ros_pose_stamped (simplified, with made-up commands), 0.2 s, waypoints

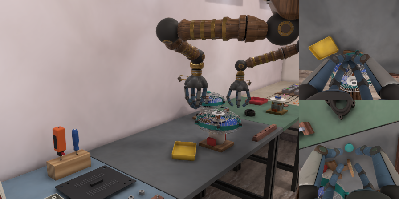R 589 -522 122, 0 0 -100, -49 87 0, 60, tips 0 -40 179, 40 0 179, 0 40 179, -40 0 179. L 594 36 223, 0 1 -100, 78 -63 0, 7, tips 0 12 180, 10 0 179, 0 -14 181, -11 0 179. Base. Camera -298 1415 653, 65 -72 -24, -74 -67 0
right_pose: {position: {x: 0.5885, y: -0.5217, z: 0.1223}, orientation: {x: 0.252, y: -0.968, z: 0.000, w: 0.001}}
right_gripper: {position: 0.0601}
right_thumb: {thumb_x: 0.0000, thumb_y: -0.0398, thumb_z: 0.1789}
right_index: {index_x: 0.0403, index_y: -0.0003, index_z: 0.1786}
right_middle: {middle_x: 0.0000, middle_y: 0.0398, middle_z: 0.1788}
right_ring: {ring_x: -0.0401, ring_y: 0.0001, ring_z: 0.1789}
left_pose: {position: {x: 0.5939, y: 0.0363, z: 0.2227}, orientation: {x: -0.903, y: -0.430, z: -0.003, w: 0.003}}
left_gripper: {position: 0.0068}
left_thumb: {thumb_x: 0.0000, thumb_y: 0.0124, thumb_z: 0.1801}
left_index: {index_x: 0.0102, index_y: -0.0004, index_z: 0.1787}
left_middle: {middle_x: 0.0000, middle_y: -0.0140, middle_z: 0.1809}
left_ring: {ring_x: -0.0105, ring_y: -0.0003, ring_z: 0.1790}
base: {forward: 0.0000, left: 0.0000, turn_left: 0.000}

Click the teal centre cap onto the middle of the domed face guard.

right_pose: {position: {x: 0.5893, y: -0.5210, z: 0.0755}, orientation: {x: 0.235, y: -0.972, z: 0.004, w: -0.003}}
right_gripper: {position: 0.0606}
right_thumb: {thumb_x: 0.0000, thumb_y: -0.0399, thumb_z: 0.1788}
right_index: {index_x: 0.0404, index_y: -0.0003, index_z: 0.1786}
right_middle: {middle_x: 0.0000, middle_y: 0.0402, middle_z: 0.1789}
right_ring: {ring_x: -0.0402, ring_y: 0.0001, ring_z: 0.1789}
left_pose: {position: {x: 0.5908, y: 0.0978, z: 0.2354}, orientation: {x: -0.864, y: -0.503, z: 0.000, w: 0.004}}
left_gripper: {position: 0.0000}
left_thumb: {thumb_x: 0.0000, thumb_y: 0.0097, thumb_z: 0.1788}
left_index: {index_x: 0.0067, index_y: -0.0002, index_z: 0.1769}
left_middle: {middle_x: 0.0001, middle_y: -0.0106, middle_z: 0.1790}
left_ring: {ring_x: -0.0076, ring_y: 0.0000, ring_z: 0.1774}
base: {forward: 0.0000, left: 0.0002, turn_left: 0.000}
